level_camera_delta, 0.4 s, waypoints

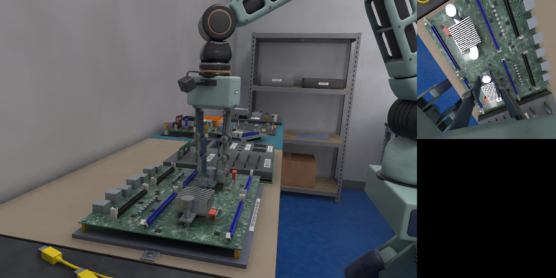R 13 187 635, 0 100 -1, -91 0 41, 32. Base. Camera 252, 1 21 98, 100 -3 0

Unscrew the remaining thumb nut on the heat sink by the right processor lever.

R500500500501591500482
